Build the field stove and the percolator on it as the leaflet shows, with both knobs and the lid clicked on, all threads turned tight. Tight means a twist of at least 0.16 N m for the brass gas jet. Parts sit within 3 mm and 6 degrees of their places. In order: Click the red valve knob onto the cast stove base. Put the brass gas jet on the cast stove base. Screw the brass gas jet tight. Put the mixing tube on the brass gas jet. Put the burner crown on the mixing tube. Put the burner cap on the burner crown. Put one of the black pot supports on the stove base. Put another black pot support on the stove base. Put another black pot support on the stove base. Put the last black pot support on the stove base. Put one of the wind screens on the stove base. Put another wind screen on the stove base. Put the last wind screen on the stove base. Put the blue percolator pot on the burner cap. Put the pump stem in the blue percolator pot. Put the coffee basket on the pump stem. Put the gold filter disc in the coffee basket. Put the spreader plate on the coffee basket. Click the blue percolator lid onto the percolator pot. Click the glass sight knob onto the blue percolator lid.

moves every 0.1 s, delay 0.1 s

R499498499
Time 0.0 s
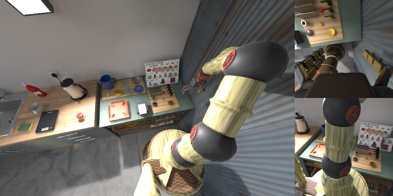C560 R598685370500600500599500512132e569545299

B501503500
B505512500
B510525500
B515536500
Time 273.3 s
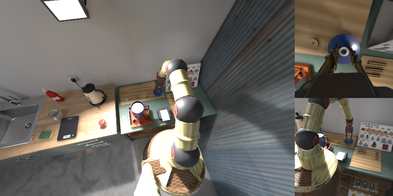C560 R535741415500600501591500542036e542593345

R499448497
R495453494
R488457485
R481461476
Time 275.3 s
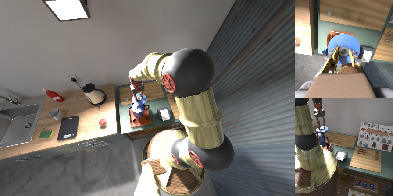C560 R485683354501600501591499542036e527543290

R492515488499500501500
R497515495
R500509498
hold
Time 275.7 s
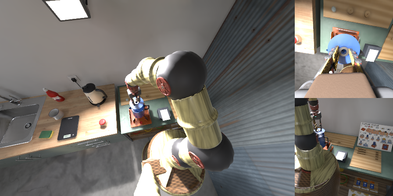C560 R480689349500600500591500542036e524545290

hold
hold
hold
hold
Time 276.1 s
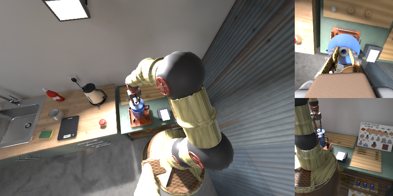C560 R480690348500600500591500542036e524545290

R503500494
R506501488
R507501485
R507501486
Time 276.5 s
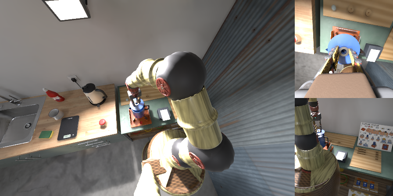C560 R481690346500600500591500542036e524545289

R504503492
R502504497
R501503500
R501503499
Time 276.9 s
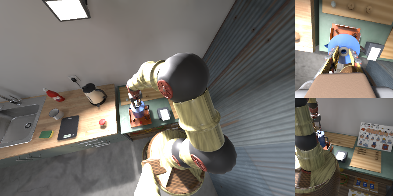C560 R482692343500600500591500542036e524545289

hold
hold
hold
hold
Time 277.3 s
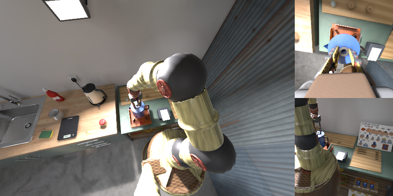C560 R482693343500600500591500542036e524545288

R501502499
R501506499
R501509499
R502513499
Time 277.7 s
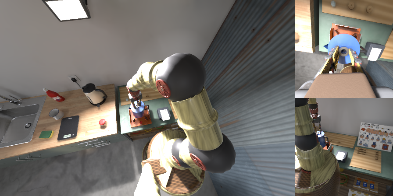C560 R482694344500600500591500542036e523545290

hold
R502511498
R502507498
R502503498
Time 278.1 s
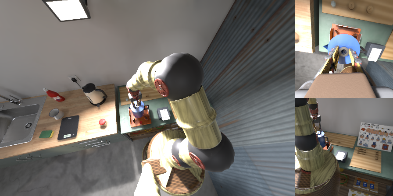C560 R481694345500600500591500542036e522546291

R502499498
R502495498
hold
hold
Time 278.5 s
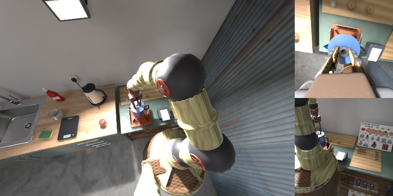C560 R482694343500600500591500542036e524545289

R502495498
hold
hold
hold
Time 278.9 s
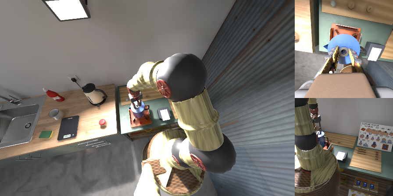C560 R483693343500600500591500542036e524545289

R501499499
R501501499500500500512
R501501499
hold
hold
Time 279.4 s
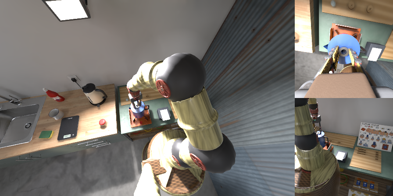C560 R482694343500600500591500542036e524546289

hold
hold
hold
hold
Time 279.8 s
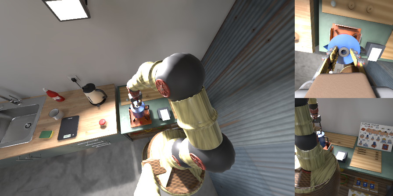C560 R482694343500600500591500542048e523546290

R502499498
R502492499
R501484500
R497479505
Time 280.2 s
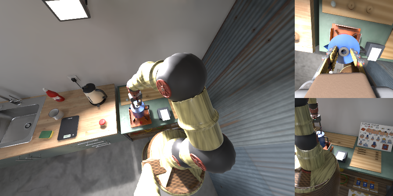C560 R482692343500600500591500542048e524545289

R492481511500501500497
R484490521500502500497
R477501530500502500500
R472510535500503500500
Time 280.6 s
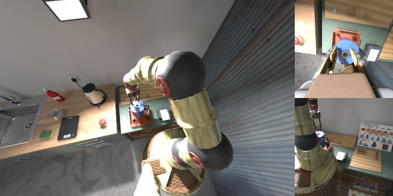C560 R476686351500600500591500540048e523544290

R471515538501503501497
R472517537501503501500
R473517536501503501500
R473517536501503501500
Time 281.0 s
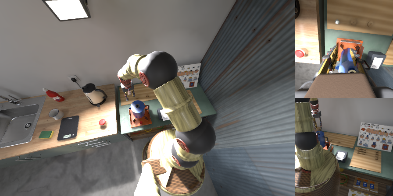C560 R464694366501600499593500536045e513554303

R472518536501502501500
R473521535501502501500
R475523533502503501500
R480524526
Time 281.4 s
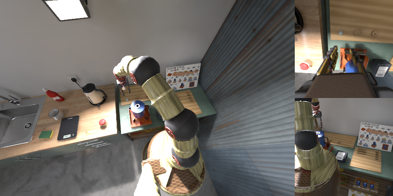C560 R451703382501600499595500533045e503568316

R484524520502501501500
R490526514501501501500
R494528509501501501500
R498530504
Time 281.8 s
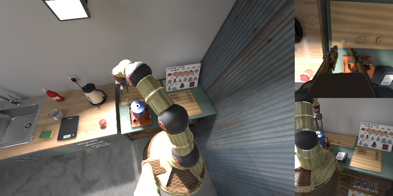C560 R445715390501600499595499531045e497581324

R500532500
R501533499
R502532499
R502532499
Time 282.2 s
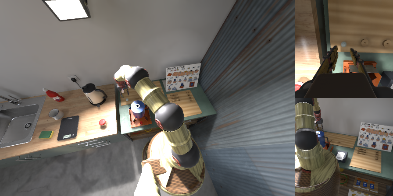C560 R444729391501600499595500530045e493591328

R502531499
R502526498
R501518498
R501507499
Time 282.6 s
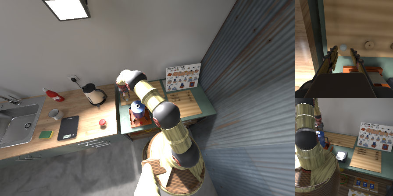C560 R444742391500600499595500530045e491600331

hold
hold
R501498499
R501500499
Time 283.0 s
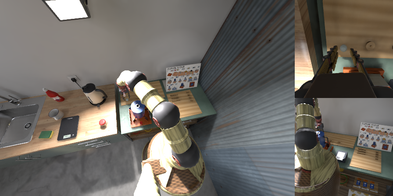C560 R444744391500600500595500530045e491601331

R500505499
R500511499
R501515499
R501515499
